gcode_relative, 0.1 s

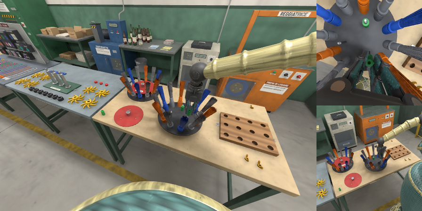R 651 -15 161, 0 0 -100, 2 -100 0, 18. Base. Camera 131 23 628, 72 21 -67, 28 -96 0

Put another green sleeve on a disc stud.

G91 G1 X0.1 Y-0.1 Z-3.2 A0.0 B0.0 C0.0 S0.0
